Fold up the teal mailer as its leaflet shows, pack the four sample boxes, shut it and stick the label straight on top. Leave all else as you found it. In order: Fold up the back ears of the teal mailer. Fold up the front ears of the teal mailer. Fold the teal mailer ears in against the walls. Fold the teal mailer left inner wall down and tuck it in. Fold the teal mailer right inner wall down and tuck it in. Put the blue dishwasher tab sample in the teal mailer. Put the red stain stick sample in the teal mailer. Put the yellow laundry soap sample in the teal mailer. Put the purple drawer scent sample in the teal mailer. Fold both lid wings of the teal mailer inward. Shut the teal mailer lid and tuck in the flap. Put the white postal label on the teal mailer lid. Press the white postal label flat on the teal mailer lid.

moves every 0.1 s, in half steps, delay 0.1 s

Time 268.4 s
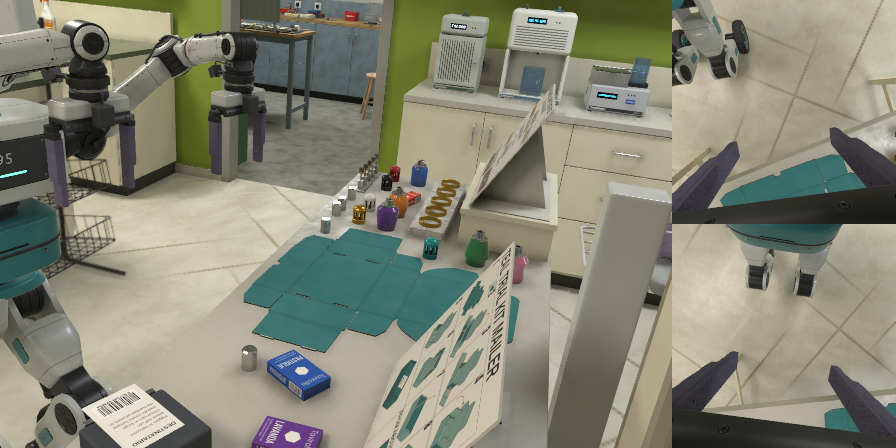C523 R400606504500600500556500583128e343553457 L452613583500600500556500583128e403562638

hold
R500496500 L500496500
R500488500e500488500 L500488500e500488500
R500476500e500474500 L500476500e500474500
R500464500e500464500 L500464500e500464500
R500456500e500460500 L500456500e499458498
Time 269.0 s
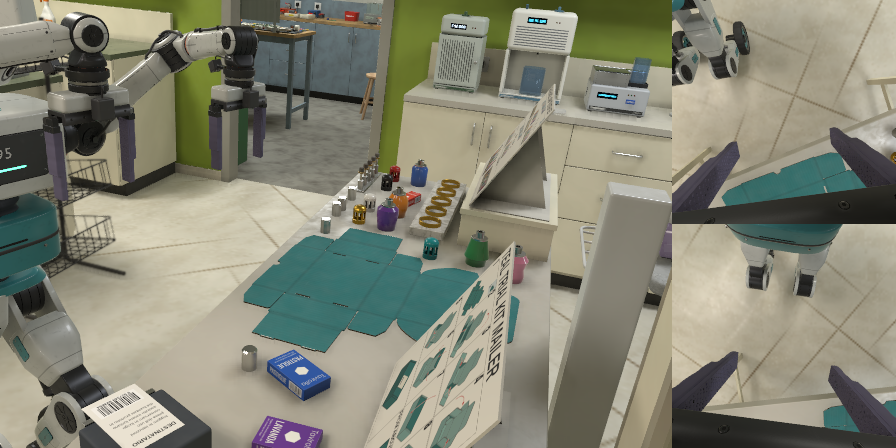C523 R400601504500600500556500583128e343548457 L452608583500600500556500583128e403556638

R500450500e499456503 L500450500e499456498
R500452500e499456503 L500452500e499456498
R500458500e500458500 L500458500e500458500
R500460500e502460499 L500460500e500458500
R500460500e500460500 L500460500e500460500
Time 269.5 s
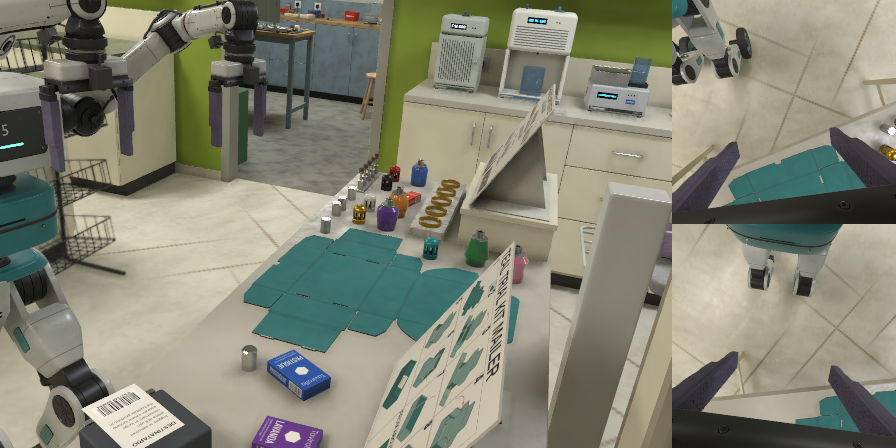C523 R400588504500600500555500583128e343536458 L452595583500600500556500583128e403544637

R500460500e500460500 L500460500e500460500
R500458500e500460500 L500458500e500460500
R500462500e500460500 L500462500e500460500
R500464500e500460500 L500464500e500462500
R500462500e500462500 L500462500e500462500
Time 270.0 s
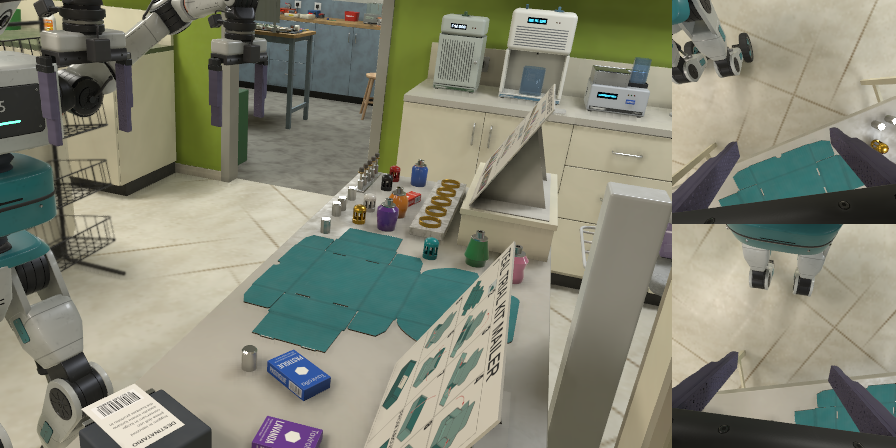C523 R400577504500600500556500583128e343525458 L452584583500600500556500583128e403533637

R500462500e500462500 L500462500e500462500
R500464500e500462500 L500464500e500462500
R500462500e500462500 L500462500e500462500
R500462500e500462500 L500462500e500462500
R500466500e501462497 L500466500e501464502
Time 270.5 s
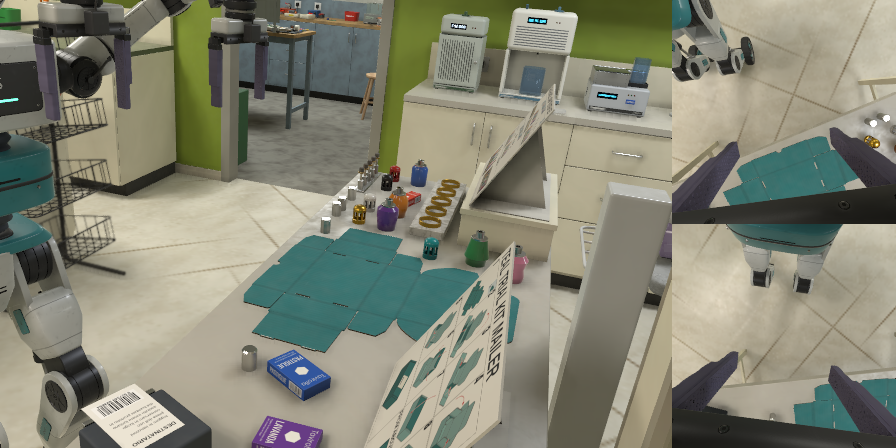C523 R400566504500600500556500583128e343514458 L452573583500600500556500583128e403523637

R500474500e502464495 L500474500e502468504
R500486500e500478496 L500486500e502480504
hold
L500500500
hold
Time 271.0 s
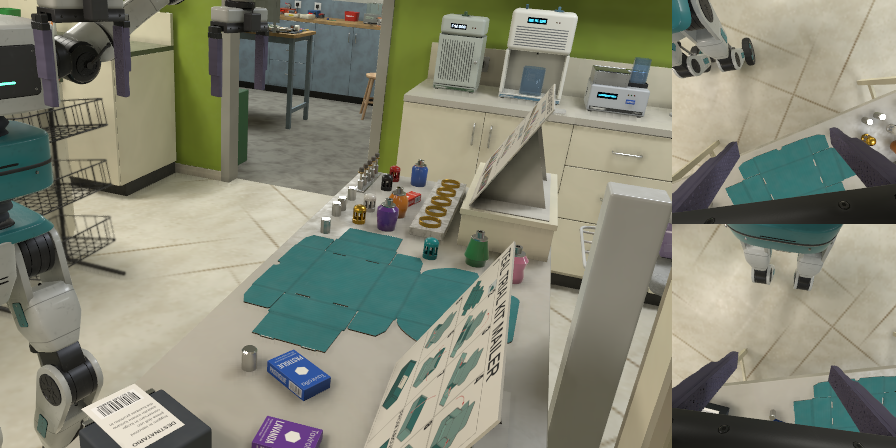C523 R400563504500600500556500583128e343509457 L452570583500600500556500583128e404518638

R500498500
hold
B500500502
B500500509
B500500518
B500500527
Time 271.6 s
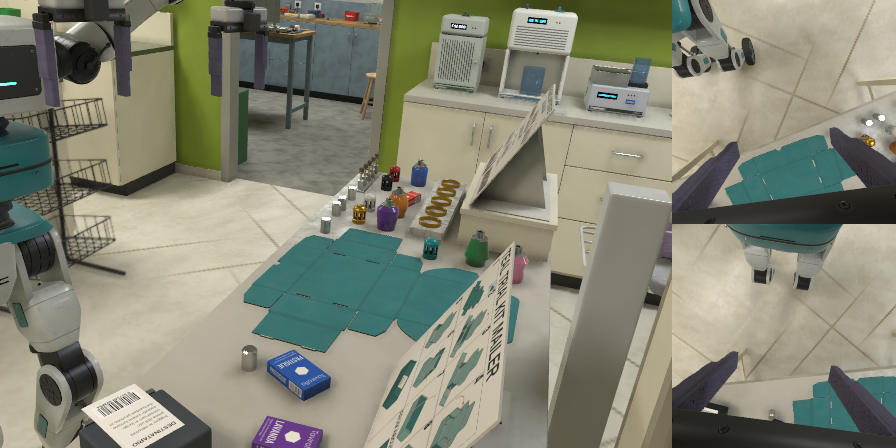C523 R401563506500600500554500584128e345509458 L451570585500600500554500584128e401518640

R501500502 B500500536
L499500503 B500500545
B500500553
B500500559
R501498502 B500500565
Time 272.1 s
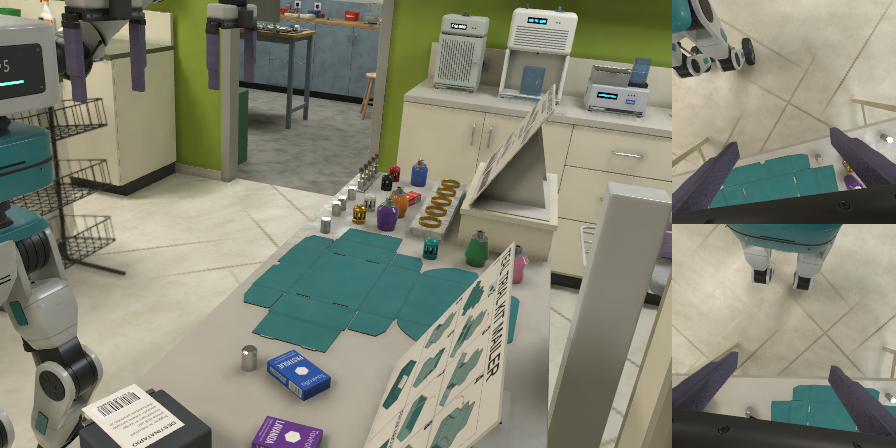C523 R406563520500600500539500592128e361509465 L443570607500600500540500592128e382519654

B500500570
L499500503 B500500574
R498500501 B500500577
B500500579
B500500580
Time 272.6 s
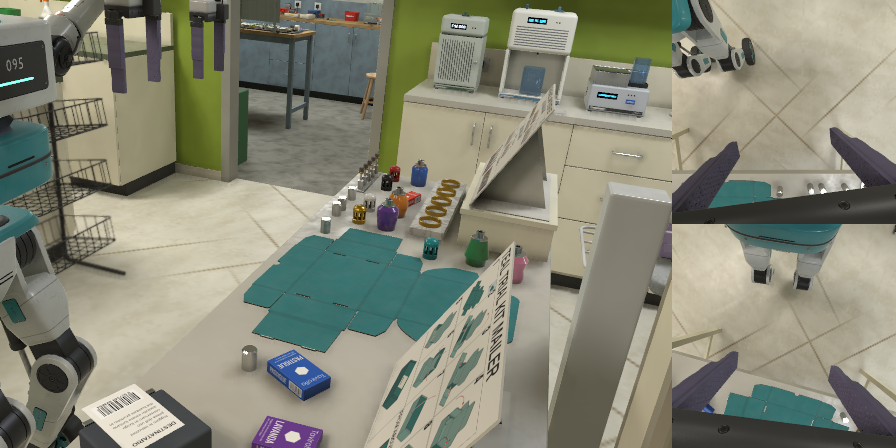C523 R409563546500600500512500599128e382509481 L421570640500600500512500599128e349519669

R500500500 B500500580
B500500578
B500500574
B500500570
B500500566
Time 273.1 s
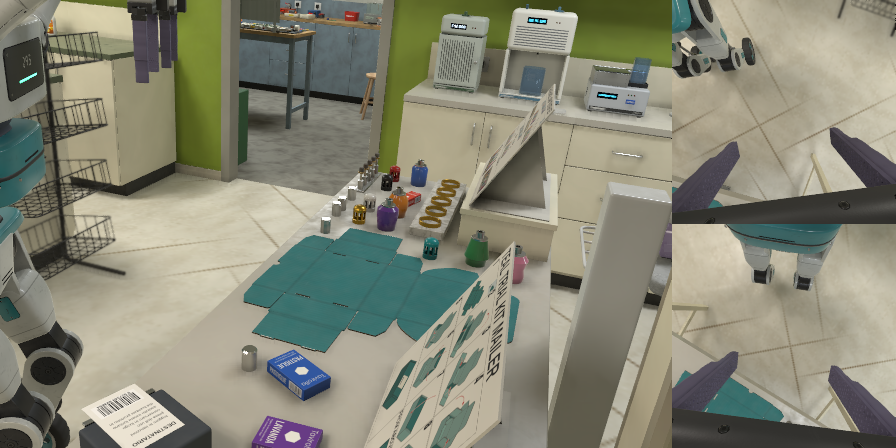C523 R405563574500600500483500598128e398509503 L388570666500600500483500599128e312519673

B500500561
B500500554
L502498499 B500500546
B500500537
L502500499 B500500529
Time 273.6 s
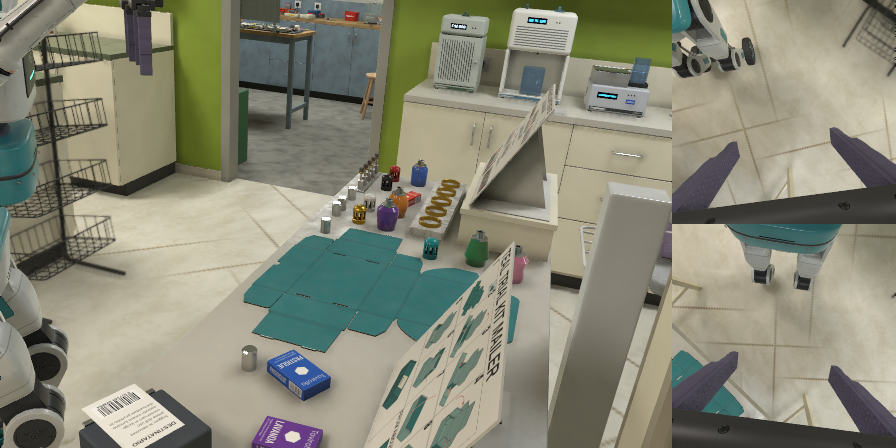C523 R397563592500600500462500593128e405509519 L362570679500600500463500593128e287519669

R501500497 L502500499 B500500520
L502500499 B500500510
B503500503
R502500499 L502500499 B514500500
B528500500
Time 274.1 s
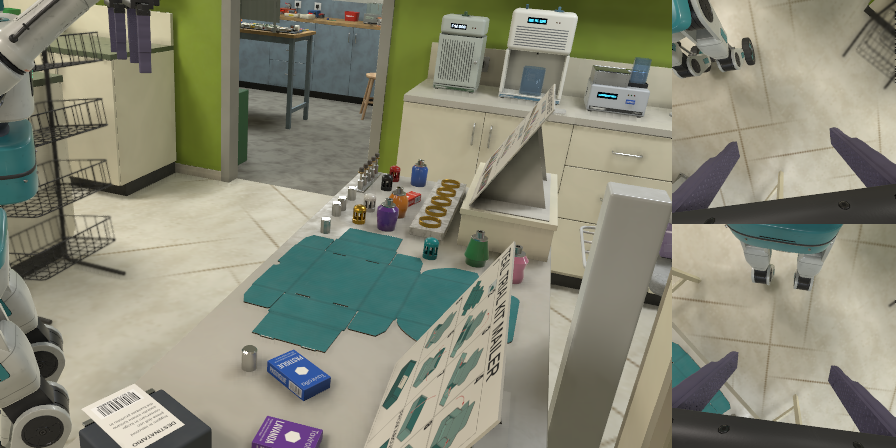C523 R395563596500600500458500591128e408509523 L356570681500600500458500591128e285518669

B541500500
B551500500
B557500500
B559500500
B556500500
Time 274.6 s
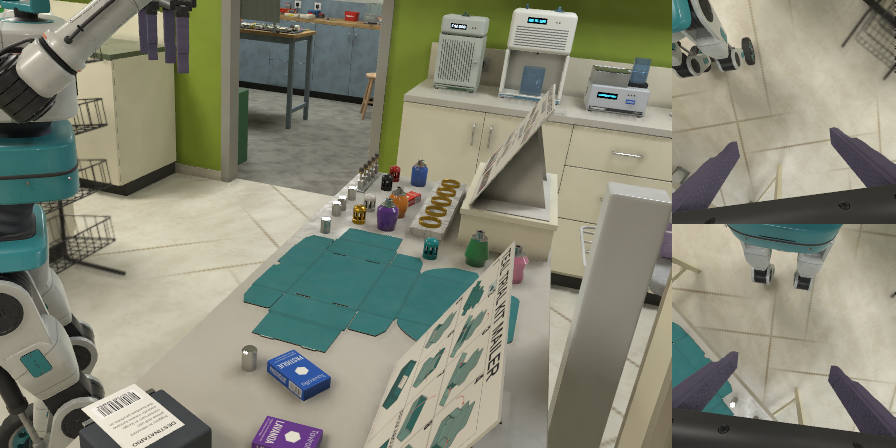C523 R419563607500600500458500591128e433509535 L379570692500600500458500591128e310518681

B550500500
B540500500
B527500500
B513500500
B504500496
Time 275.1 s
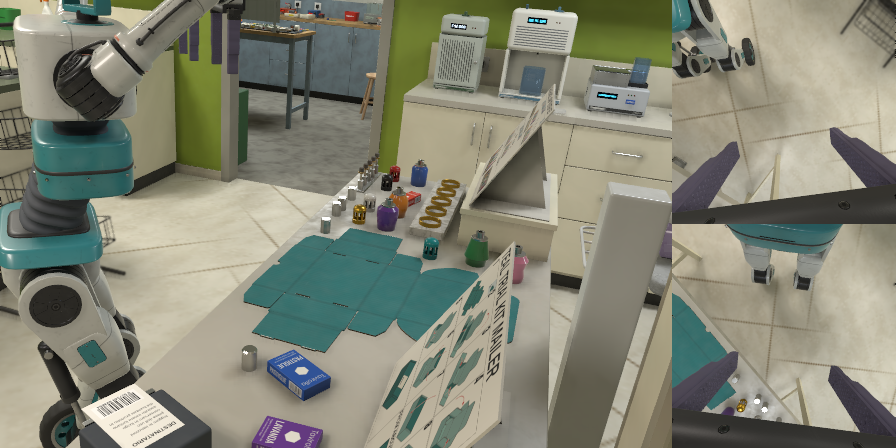C523 R440563616500600500458500591128e451509543 L400570702500600500458500591128e328518689

B503500487
B509500475
L506502500 B515500464
R506502500 B520499453
B523499444
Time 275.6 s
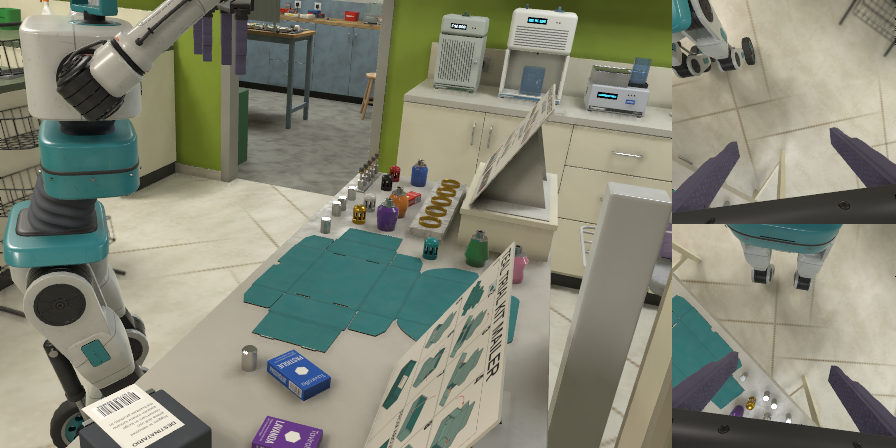C523 R448563611500600500466500594128e453509536 L416570699500600500466500594128e347518694

L501498497 B526498437
B528498431
R502500499 B530498426
L502500499 B531498424
B531498424
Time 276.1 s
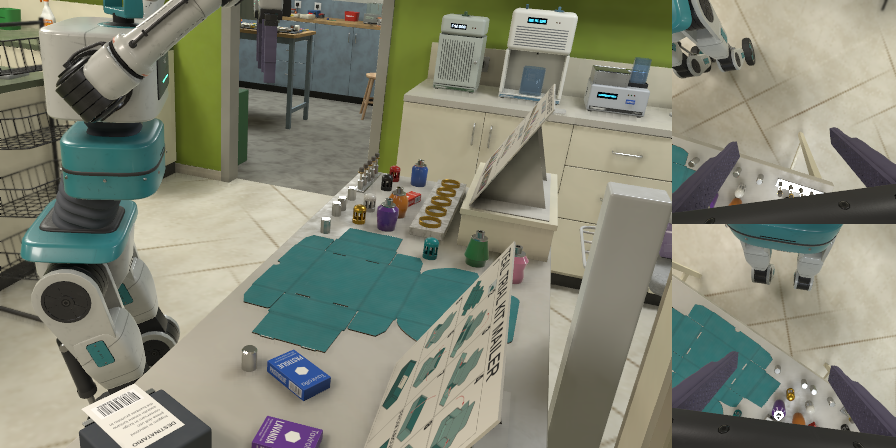C523 R471563591500600500491500600128e456509517 L463570685500600500491500600128e396518697

B530498425
B529498428
B526498434
B523499441
B520499449
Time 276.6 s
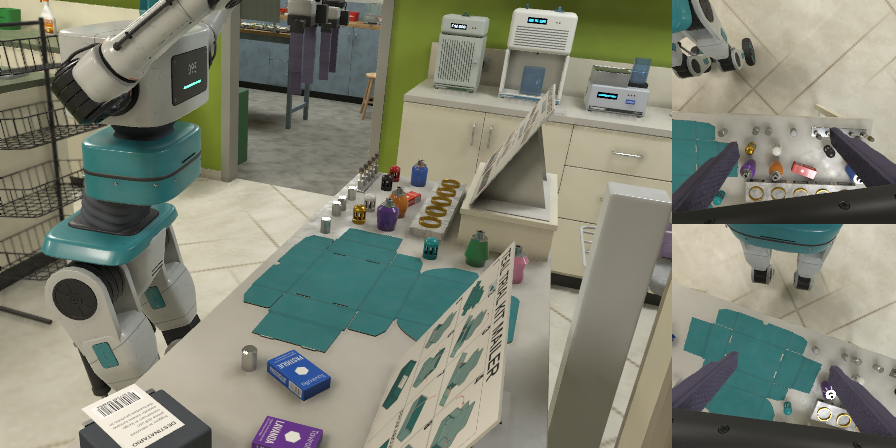C523 R489563565500600500519500598128e455509498 L507570657500600500519500598128e444518688

B517499458
L498500501 B513499469
B508500481
R499500503 L497500503
L498500505
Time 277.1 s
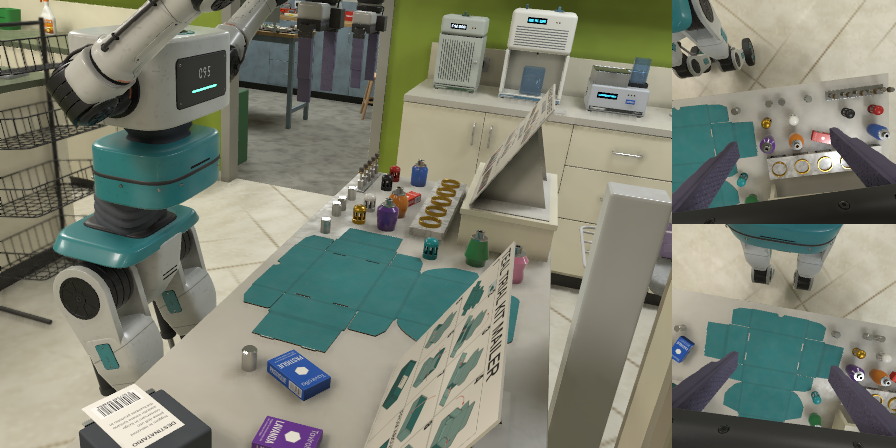C523 R495563551500600500531500595128e453509491 L524570641500600500531500595128e462518681

hold
R500500500
hold
hold
hold
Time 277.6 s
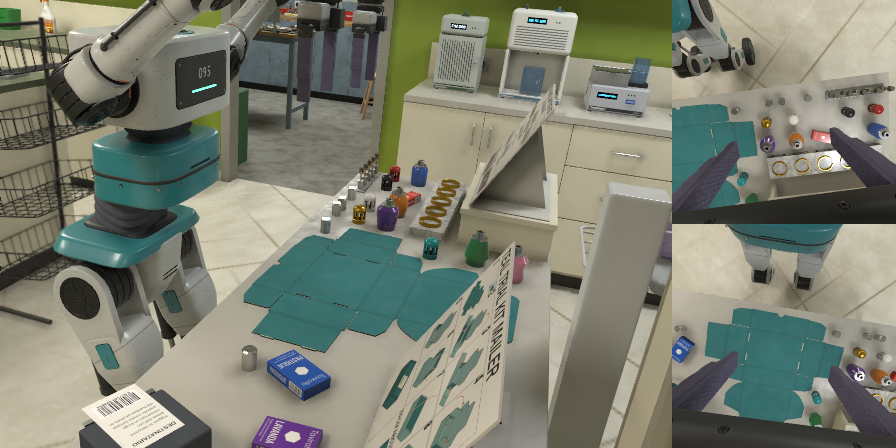C523 R494563552500600500530500595128e453509491 L523570642500600500531500595128e461518681

hold
L499502503
L496506506498500501500
L494510511496500502500
L490518517495500504500e492518516
L484526520492500506500e487524521
L481532521490502506500e487536525
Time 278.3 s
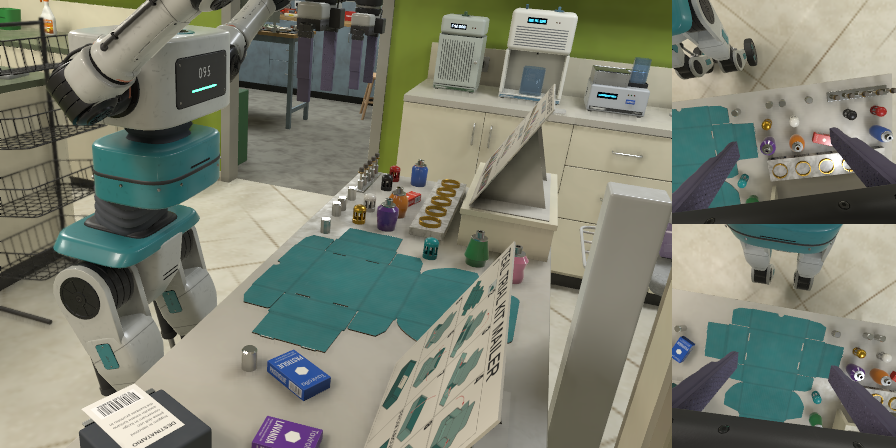C523 R494563552500600500530500595128e453509491 L521573645498600497530504595128e459523685

L478538520488504507500e488546529
L476546514485506511500e491554530
L472554505483510511500e493562529
L472562494481514512500e496568526
L472564484480516510500e501570519
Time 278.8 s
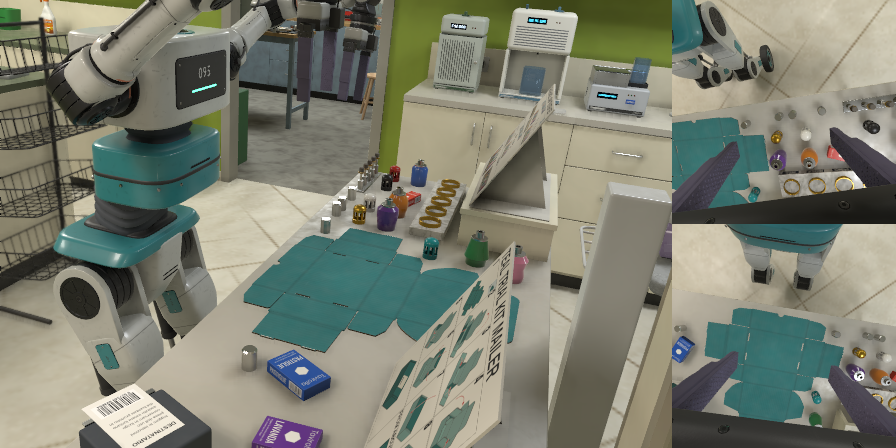C523 R494563552500600500530500595128e453509491 L514586648489598482535520591128e457539693

L474564470479518511500e510576513
L477562455479520511500e520580507
L484558446480518510500e528580499
Re499500498 L492550438482514510500e535576490
L500544433486508508500e542568482
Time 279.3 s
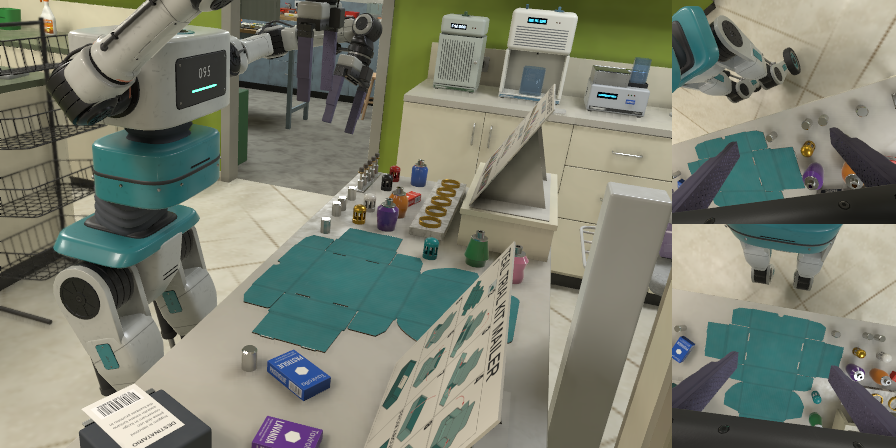C523 R494563552500600500530500595128e453509491 L509603637475591466547542578128e462561694

L512534426490504506500e551558472
L519528425494500507500e555546466
L525522425498496505500e557534461
L529516423502492504500e557520459
L529510425507492501500e561508453
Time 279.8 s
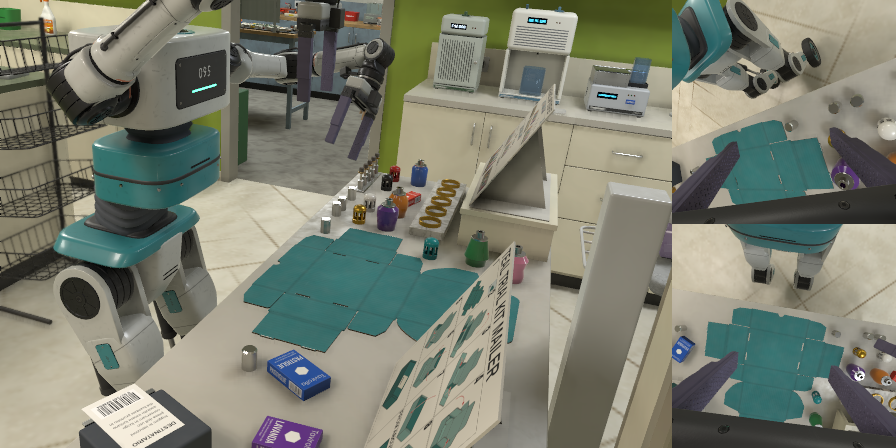C523 R494563552500600500530500595128e453509491 L513611616469587461545549575128e478573685

L529506425511494500500e560496451
L528502428512496497500e558488447
L527498435513494495500e554478447
L525494440517494493500e548468450
L527490445518494490500e544464449
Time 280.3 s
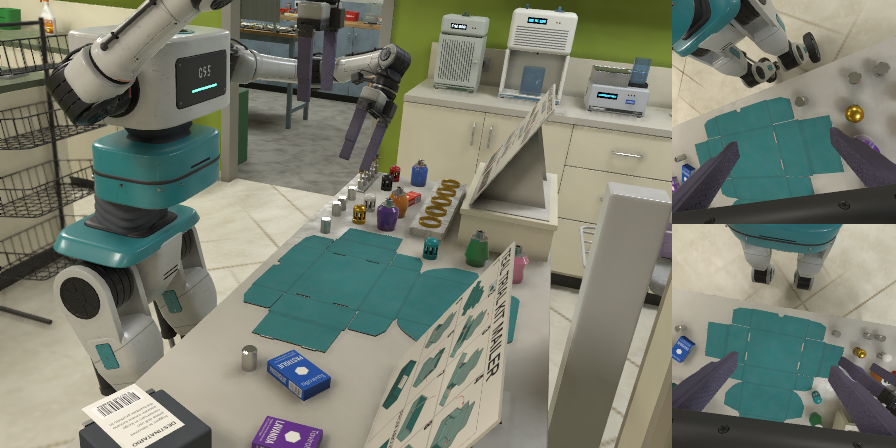C523 R494563552500600500530500595128e453509491 L521612597472591470541539582128e494568670

L528488452518494486500e539458449
L527488461518494486500e531456455
Re499496498 L526486468517494484500e525456457
L526484474517494484500e519454462
L524484479515494485500e514456466
